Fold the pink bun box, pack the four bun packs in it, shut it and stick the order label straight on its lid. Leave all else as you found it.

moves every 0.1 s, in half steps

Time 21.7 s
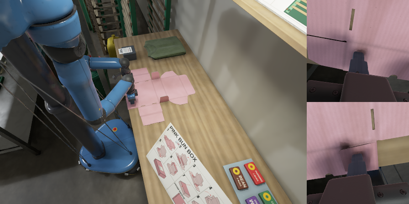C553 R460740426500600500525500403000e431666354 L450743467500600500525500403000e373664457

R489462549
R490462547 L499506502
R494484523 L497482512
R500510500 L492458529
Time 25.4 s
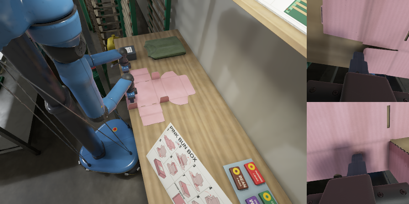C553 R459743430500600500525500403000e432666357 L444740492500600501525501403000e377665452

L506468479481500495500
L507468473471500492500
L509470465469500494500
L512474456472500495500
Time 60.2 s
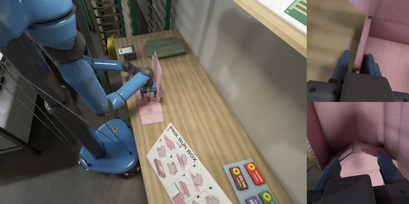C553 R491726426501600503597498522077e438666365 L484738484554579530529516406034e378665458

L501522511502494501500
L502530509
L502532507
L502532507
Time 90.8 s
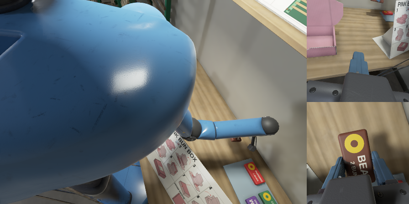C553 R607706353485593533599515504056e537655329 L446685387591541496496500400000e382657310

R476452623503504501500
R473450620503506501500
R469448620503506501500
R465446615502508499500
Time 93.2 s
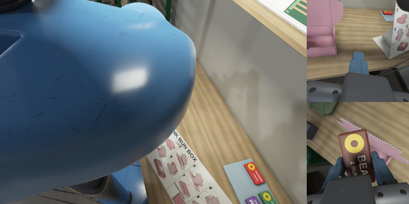C553 R501656438517584552583517447056e493663350 L446685387591541496496500400000e382657310

R429594479487534511500
R454614485484536508500
R476624487483536506500
R495626491485536505500
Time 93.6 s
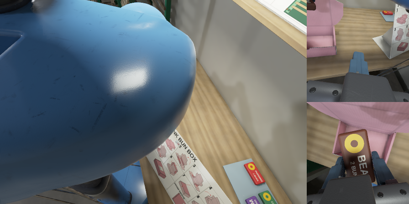C553 R489684434525591535562513422056e490665343 L446685387591541496496500400000e382657310

R508626493487538505500
R521624494490538508500
R530616496494538508500
R533596497496534508500
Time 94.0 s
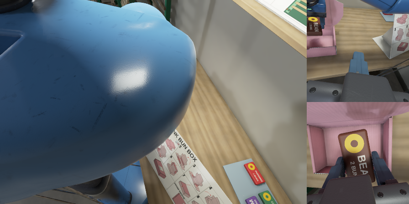C553 R494711433528594520536509407056e491665342 L446685387591541496496500400000e382657310

R528572501501526508500
R517538500502514506500
hold
R500498500
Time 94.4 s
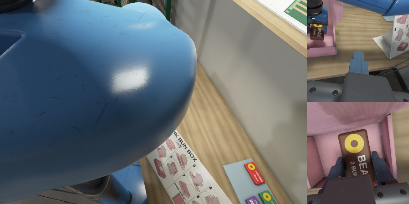C553 R498718433527595518527511404056e491665343 L446685387591541496496500400000e382657310

hold
R500504500
R502536499495502498500
R503570501489502498500
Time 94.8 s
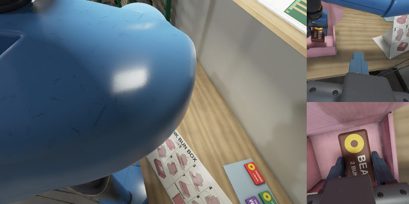C553 R498724433528595515526508404056e491665344 L446685387591541496496500400000e382657310

R501582502488500496500
R501578502488500496500
R500556500
R499532498498500501516
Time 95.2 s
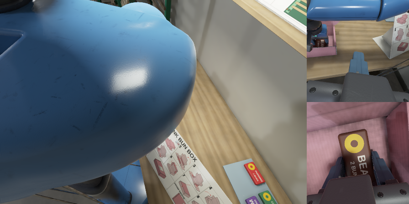C553 R498738433530595508526500403056e490663351 L446685387591541496496500400000e382657310

R501514497
hold
hold
R500500500
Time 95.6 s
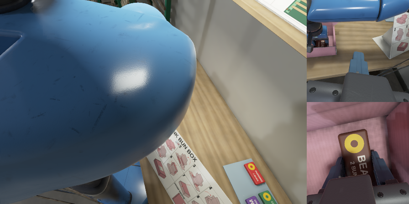C553 R498740433530595508526500403056e490663352 L446685387591541496496500400000e382657310

hold
hold
hold
R499492498
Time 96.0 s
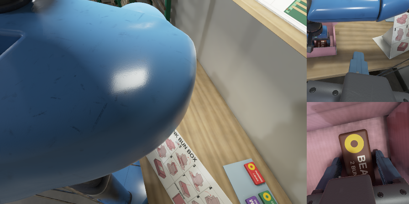C553 R498740433530595508526500404072e490663352 L446685387591541496496500400000e382657310

R497458499505500502500
R498422501511500502500
R498406501514500503500
R499402496511502502506
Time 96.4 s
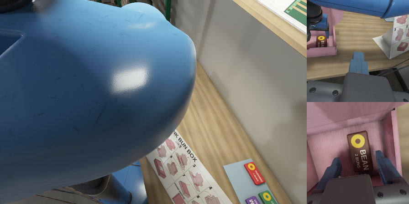C553 R497723433527595516526509404072e491665345 L446685387591540496496500400000e382657310

R503390490511506494500
R505376485512510487500
R510370481514510485500
R518368479516510486500
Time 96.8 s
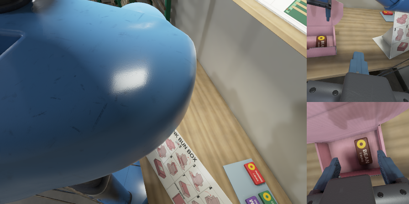C553 R499696429537590524521517404078e491665340 L446685387591540496496500400000e382657310

R530370477521510486500
R542374474522510486500
R563382473522514486500
R585394476520520484500
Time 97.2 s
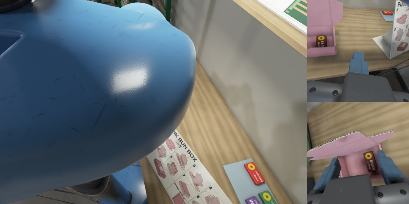C553 R508672424546582534516530406078e492666337 L446685387591540496496500400000e382657310

R609428484509530484500
R628464495499540485500
R637494498492544490500
R637516496487544494500
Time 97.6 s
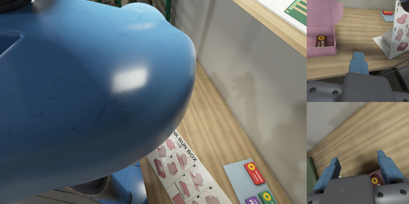C553 R538663422562577517490529405078e494664346 L446685387591540496496500400000e382657310

R634528488482542498500
R630534477482540502500
R627536463484540504500
R624538454485538505500
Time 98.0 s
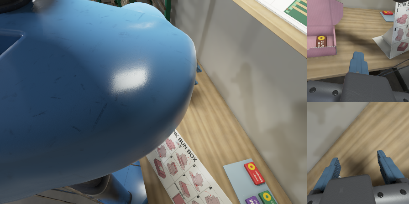C553 R566671416561579488461516409078e503661356 L446685387591541496496500400000e382657310

R617538441486538507500
R608540429487536511500
R600540417490534512500
R592540407492534513500
